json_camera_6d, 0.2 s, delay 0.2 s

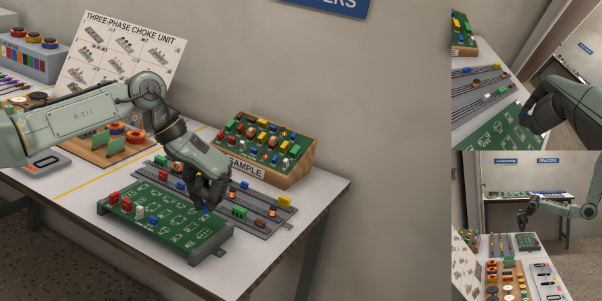R -40 109 1001, -6 89 44, 97 15 -17, 0, tips 20 44 148, 23 66 150, 8 54 76, -13 51 67. Base. Camera 628, 12 -89 -45
{"arm": {"position": [-0.040, 0.109, 1.001], "rotation": [0.222, -0.423, 0.879, 0.973, 0.151, -0.174], "gripper": 0.000, "thumb": [0.020, 0.044, 0.148], "index": [0.023, 0.066, 0.150], "middle": [0.008, 0.054, 0.076], "ring": [-0.013, 0.051, 0.067]}, "base": [0.000, 0.000, 0.000]}

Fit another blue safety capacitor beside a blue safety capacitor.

{"arm": {"position": [-0.084, 0.133, 0.963], "rotation": [0.605, -0.286, 0.743, 0.793, 0.304, -0.529], "gripper": 0.000, "thumb": [0.022, 0.060, 0.142], "index": [0.025, 0.049, 0.144], "middle": [0.008, 0.054, 0.075], "ring": [-0.013, 0.051, 0.068]}, "base": [0.000, 0.000, 0.000]}
